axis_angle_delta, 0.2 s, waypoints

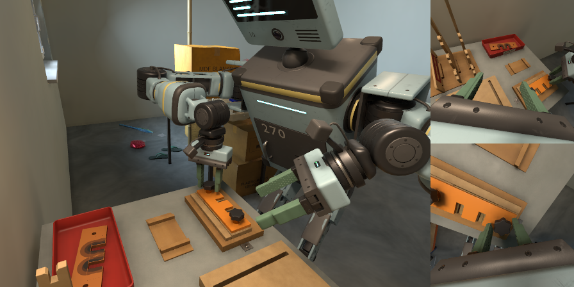R 388 -56 62, 1 0 -100, 44 -90 0, 42. L 492 209 195, 52 -61 -60, -76 -64 -1, 80. Base. Camera 800 417 453, -62 -68 -38, -75 66 4

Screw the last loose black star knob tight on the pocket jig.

right position: 0.0 0.0 0.0; rotation: -0.01 0.00 1.00 52.4
left position: 0.0 0.0 0.0; rotation: 0.92 -0.04 -0.39 0.3
base: 0.0 0.0 0.0
